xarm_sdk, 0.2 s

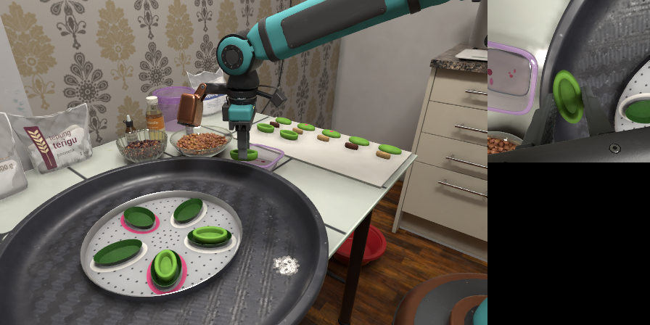R 702 61 107, 0 -1 -100, -37 93 -1, 31. Camera 343 678 449, 45 -76 -46, -87 -50 -2
arm.set_servo_cartesian([701.9, 60.9, 107.1, -179.6, -0.5, -158.1])
arm.set_gripper_position(241)

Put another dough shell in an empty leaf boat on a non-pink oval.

arm.set_servo_cartesian([717.7, 125.6, 105.7, -180.0, -0.2, -150.6])
arm.set_gripper_position(220)
